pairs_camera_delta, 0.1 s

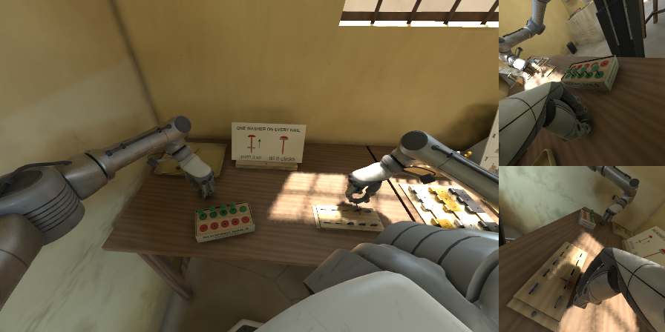R 366 123 642, -1 83 56, -100 -5 5, 0, tips 19 45 122, 20 57 123, 7 48 69, -11 46 62. L -170 96 685, 0 73 68, -89 -31 33, 5, tips 17 -40 135, 26 -60 136, 7 -61 136, -11 -43 71. Base. Head -34 43. Camera 1386, 0 -73 -68

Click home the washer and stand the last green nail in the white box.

R: position x=+0 y=-9 z=-8 rotation rx=-2.5 ry=-0.9 rz=-0.5 thumb thumb_x=-1 thumb_y=+5 thumb_z=-2 index index_x=+1 index_y=-3 index_z=-2 middle middle_x=+0 middle_y=+0 middle_z=+0 ring ring_x=+0 ring_y=+0 ring_z=+0 | L: position x=+0 y=+0 z=+0 grip=-5 thumb thumb_x=+3 thumb_y=-25 thumb_z=-10 index index_x=-3 index_y=+9 index_z=-5 middle middle_x=-1 middle_y=+10 middle_z=-6 ring ring_x=+0 ring_y=+0 ring_z=-3 | base forward=+0 left=+0 turn_left=+0.0
